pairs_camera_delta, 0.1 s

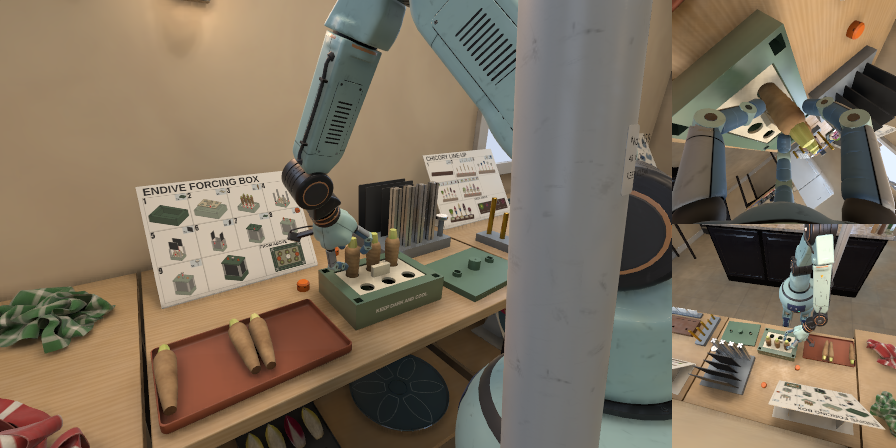R 31 68 773, 33 56 76, 39 -81 43, 49, tips 0 -33 147, 28 16 147, -28 16 147. Base. Camera 449, 0 -94 -34

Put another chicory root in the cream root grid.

position x=-10 y=-24 z=-25 rotation rx=-2.0 ry=-3.3 rz=+0.4 grip=-1 thumb thumb_x=+0 thumb_y=+1 thumb_z=+0 index index_x=-1 index_y=+0 index_z=+0 middle middle_x=+1 middle_y=+0 middle_z=+0 | base forward=+0 left=+0 turn_left=+0.0
